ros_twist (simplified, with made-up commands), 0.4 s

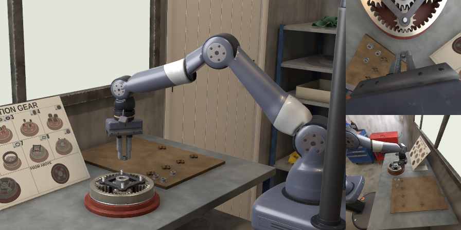R 624 189 104, 0 0 -100, 53 85 0, 16. Base. Camera -532 1414 673, 60 -76 -25, -78 -62 2

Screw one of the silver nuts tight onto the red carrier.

twist: {linear: {x: -0.081, y: 0.226, z: 0.037}, angular: {x: 0.00, y: -0.01, z: 1.41}}
gripper: {position: 0.000}
cmd_vel: {linear: {x: 0.000, y: 0.000}, angular: {z: 0.000}}
